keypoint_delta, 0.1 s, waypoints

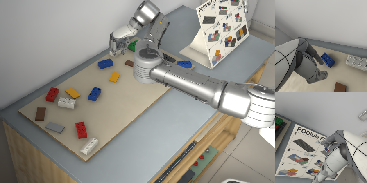R 491 680 1389, 0 100 0, -54 0 84, 104, tips 9 -10 133, 25 112 135, 7 113 135, -11 113 131. L -7 893 1265, 0 100 -1, 96 0 29, 10, tips 15 -31 134, 17 -68 135, 7 -47 80, -11 -44 71. Base. Camera 979, 6 66 75, 100 -9 0

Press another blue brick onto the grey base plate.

R501500500499501501499501501 L500500499493499498508499502t501495500i501508500m500500500r500500500 B500500500
